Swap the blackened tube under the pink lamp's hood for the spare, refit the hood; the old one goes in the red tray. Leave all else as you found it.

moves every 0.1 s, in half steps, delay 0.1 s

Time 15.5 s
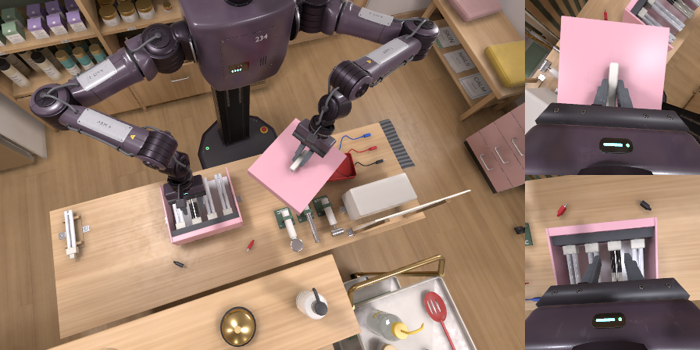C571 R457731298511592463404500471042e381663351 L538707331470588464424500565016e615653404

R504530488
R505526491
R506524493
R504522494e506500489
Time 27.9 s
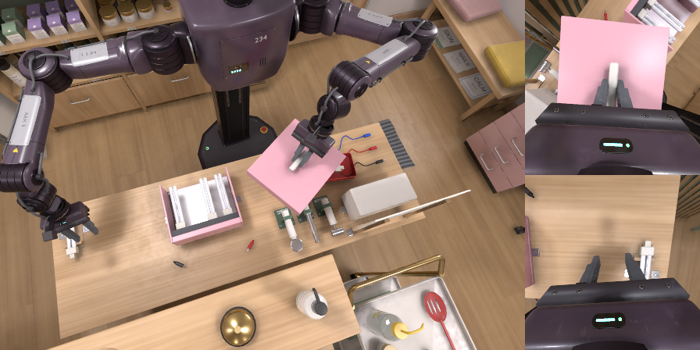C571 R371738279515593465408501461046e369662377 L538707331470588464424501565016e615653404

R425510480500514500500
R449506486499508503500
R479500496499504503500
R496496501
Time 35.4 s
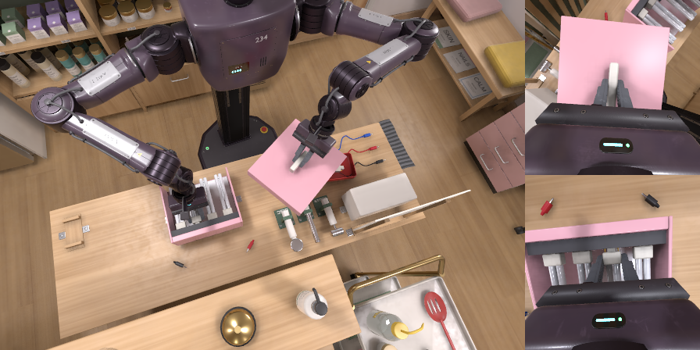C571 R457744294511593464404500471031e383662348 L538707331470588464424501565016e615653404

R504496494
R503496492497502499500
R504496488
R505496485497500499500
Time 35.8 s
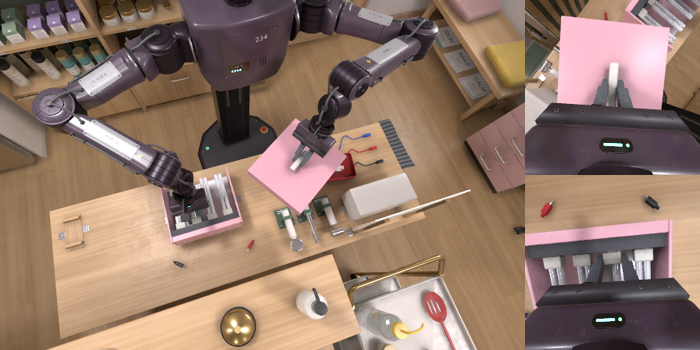C571 R458744293511593464404500472031e384662347 L538707331470588464424501565016e615653404

R505496481
hold
hold
R506496487
R503496492
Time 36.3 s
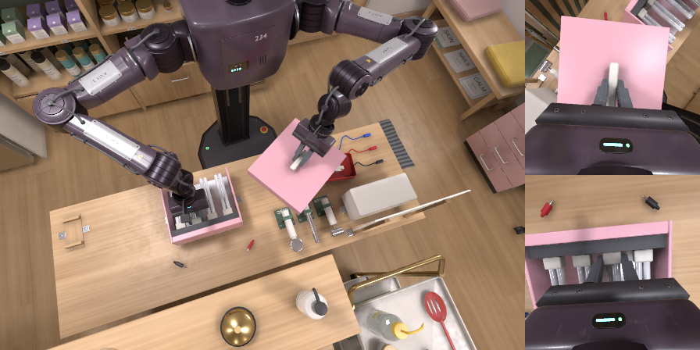C571 R458744293511593465404500471031e385662347 L538707332470588464424501565016e615653404

R503496497
R502496499
R501496504
R500496506
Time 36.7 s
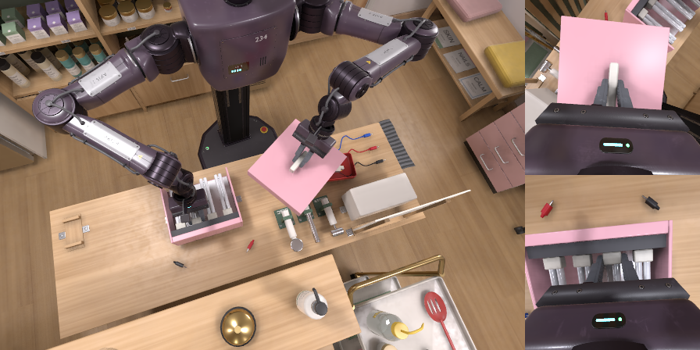C571 R458744293511593465404500471031e384662347 L538707331470588464424501565016e615653404

hold
R500496506
hold
hold
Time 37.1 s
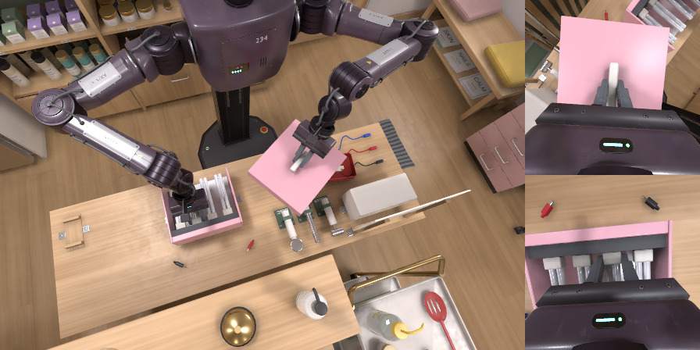C571 R458744293511593464404500471031e384662347 L538707331470588464424501565016e615653404

R500496504500500500500
hold
hold
hold
R500498504500500500511
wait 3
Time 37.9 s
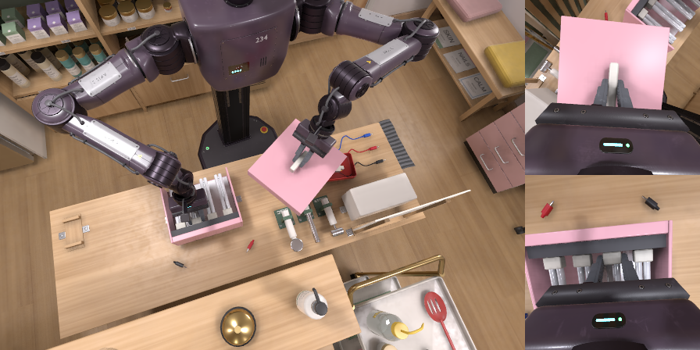C571 R458744293511593464404500471031e384662348 L538707331470588464424501565016e615653404

hold
hold
R501496502
R499482509 L484498498500504500500
R497464519497500499500 L462498491500508500500
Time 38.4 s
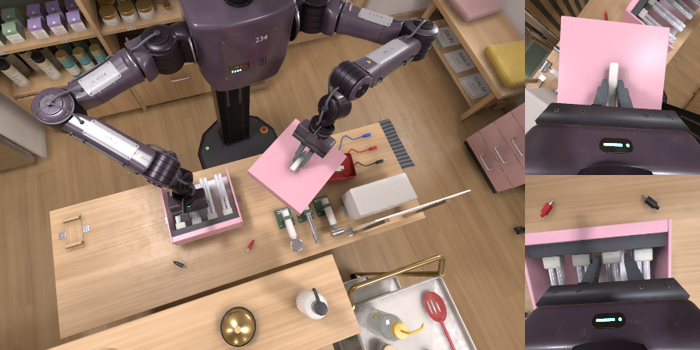C571 R457744293511593464404500471042e384662348 L538707331470588464424501565016e615653404

R493446525 L438500484500512500500
R489434526 L418500479500516500500
R478428520 L408500474500520500500
R462430513 L405500471498520501500
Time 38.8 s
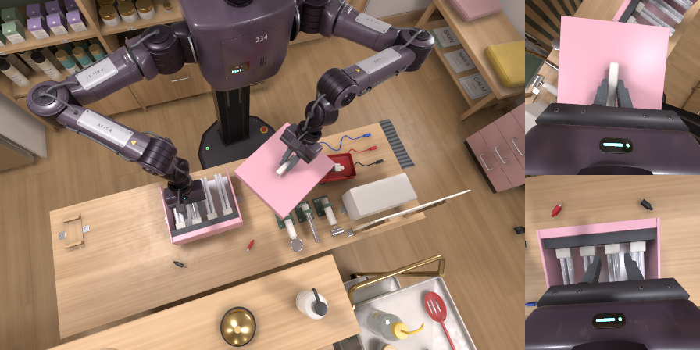C571 R456733298512592463404501471042e381660352 L526708327467589467430500572016e608652392

R440448496500502500500 L405500471498520501500
R420472478500504500500 L405498473498520501500
R411488467500506500500 L403498472498520501500
R411492465498504501500 L405500471500518500500
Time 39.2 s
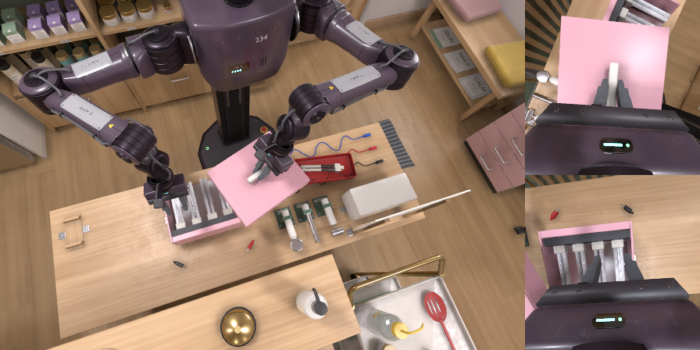C571 R443722296511592463404501473042e374660362 L504708320462589473442500582016e594652377

R412492464498504501500 L407500472501518502500
R412490464498504501500 L408498474499520503500
R412490464498504501500 L408498474498520501500
R412492464498504501500 L407500472498520501500
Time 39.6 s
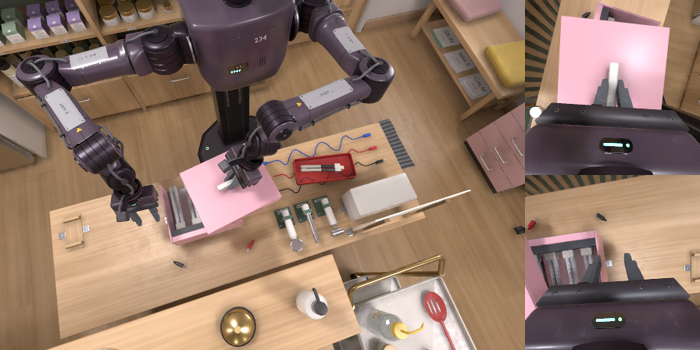C571 R423721287510592462403501476042e371660371 L483709313458589479455500589016e575650366

R415492465498504501500 L413508477498520501500
R420492467e500506500 L425516480498518501500
R438492475498502501500e501508497 L449532486498512501500e436506491
R459494484 L471548492
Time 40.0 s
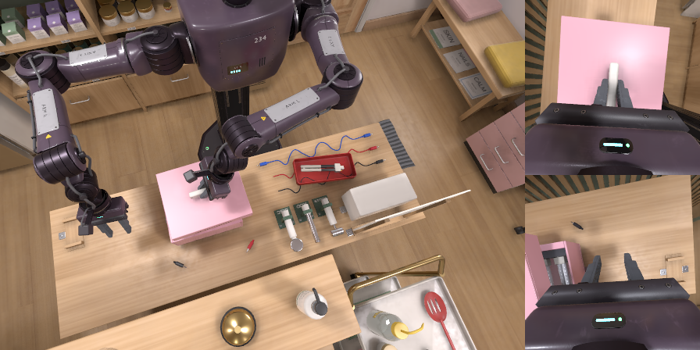C571 R404720279509592461402501478042e370661374 L463712307456589486470500595016e555650361

R479494491498502501500 L490550497
L501542504
L504522505
hold
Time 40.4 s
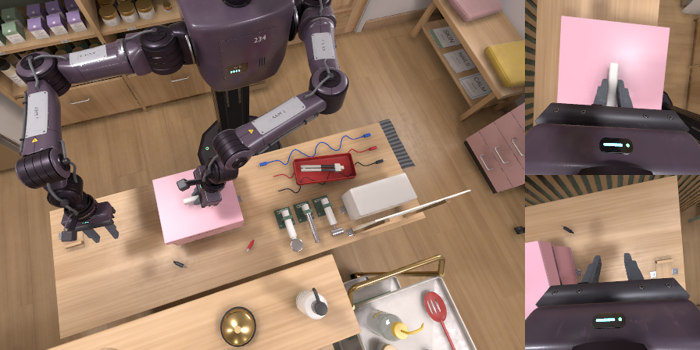C571 R398719276509591461402500479042e370661374 L459722306455588486471501596016e550654360

L501498504
hold
hold
hold
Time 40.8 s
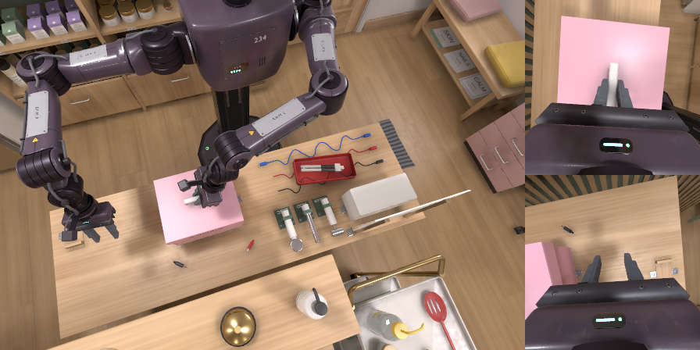C571 R398719276509591460402500479042e370661374 L459724306455588486471501596016e550654360

R503496503
L504496505
R503496503
L503496503
hold
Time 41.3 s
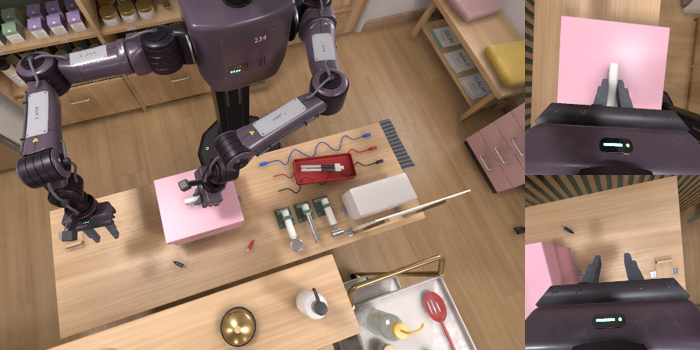C571 R398719276509591460402500479042e370661374 L459724306455588486471501596016e551654360

hold
hold
L501498504503500501500
L501500504
L501504504500498500500
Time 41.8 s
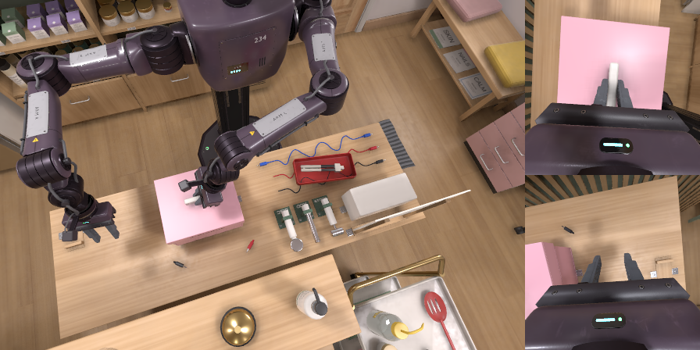C571 R399719276509591460402500479042e370661374 L459724306455588487471500596016e550654360

L501506504
L502508506
L501508504
L501508504
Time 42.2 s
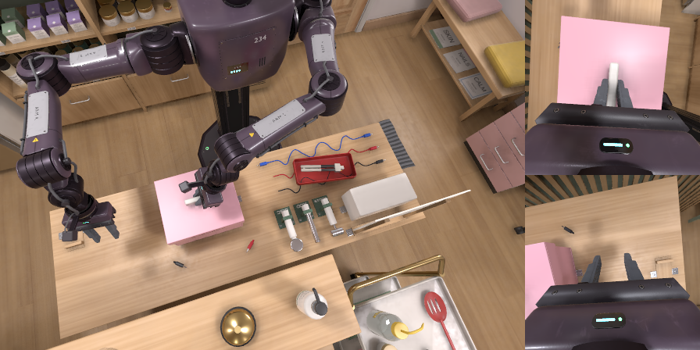C571 R399719276509591460402500479042e370661374 L459726306455589487470500596016e550655360

L501508504
L501508504
L501506504
L501506504
